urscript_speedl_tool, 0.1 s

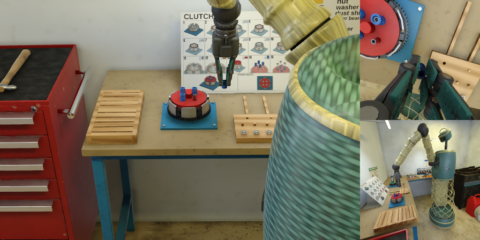R 124 729 1422, 0 100 -1, 100 0 -2, 12. Base. Camera 895, -1 53 85, 100 3 0

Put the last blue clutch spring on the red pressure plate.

speedl(in_tool([0.028, -0.211, 0.005, 0.00, 0.00, 0.00]), a=5)
rq_move(255)
set_base([0.000, 0.000, 0.00])
